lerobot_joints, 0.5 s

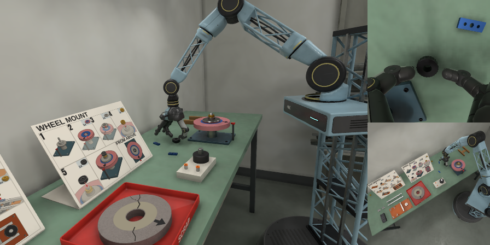R joints 33 48 18 100 -23 37 40, 703 -226 27, -1 0 -100, 75 -66 -1, 48, tips 0 -37 158, 30 125 157, 0 35 160, -30 125 157. Torso joints 556. Camera 636 943 439, 2 -96 -27, -100 0 -6
{"j1.pos": 32.8, "j2.pos": 47.7, "j3.pos": 18.3, "j4.pos": 99.7, "j5.pos": -22.8, "j6.pos": 36.9, "j7.pos": 39.8, "grip.pos": 32, "thumb_x.pos": 0.0, "thumb_y.pos": -36.8, "thumb_z.pos": 157.7, "index_x.pos": 30.3, "index_y.pos": 124.8, "index_z.pos": 156.7, "middle_x.pos": 0.0, "middle_y.pos": 34.5, "middle_z.pos": 160.2, "ring_x.pos": -30.3, "ring_y.pos": 124.6, "ring_z.pos": 157.1, "t1.pos": 556.0}

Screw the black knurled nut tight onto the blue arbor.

{"j1.pos": 32.1, "j2.pos": 49.2, "j3.pos": 17.4, "j4.pos": 99.5, "j5.pos": -23.0, "j6.pos": 35.4, "j7.pos": 40.5, "grip.pos": 31, "thumb_x.pos": 0.0, "thumb_y.pos": -36.9, "thumb_z.pos": 158.0, "index_x.pos": 30.3, "index_y.pos": 125.4, "index_z.pos": 156.1, "middle_x.pos": 0.0, "middle_y.pos": 33.3, "middle_z.pos": 160.2, "ring_x.pos": -30.3, "ring_y.pos": 124.8, "ring_z.pos": 157.3, "t1.pos": 556.1}
